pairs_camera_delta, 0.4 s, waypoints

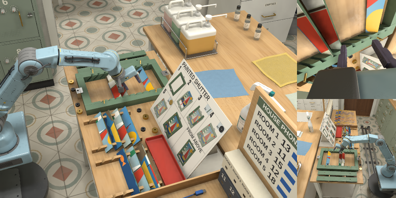R -102 -58 1642, 38 59 71, 86 -50 -5, 57. Base. Camera 1968, 2 -74 -67

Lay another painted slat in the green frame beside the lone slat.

position x=-68 y=+85 z=-95 rotation rx=+0.0 ry=-0.1 rz=+0.2 | base forward=+0 left=+0 turn_left=+0.0
